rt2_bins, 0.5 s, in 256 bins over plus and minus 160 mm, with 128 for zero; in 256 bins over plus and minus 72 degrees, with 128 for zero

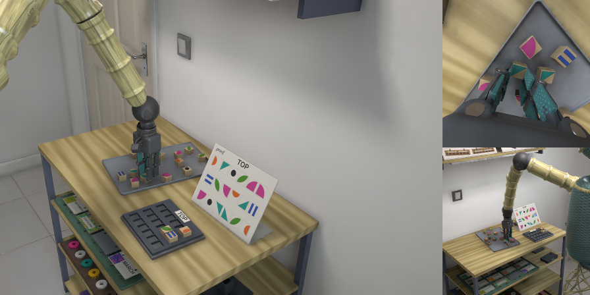R 696 -270 36, 1 0 -100, 28 96 0, 25. Base. Camera -412 -933 825, 83 30 -47, 36 -93 4

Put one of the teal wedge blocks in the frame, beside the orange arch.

0 128 127 144 128 128 128 221 128 128 128
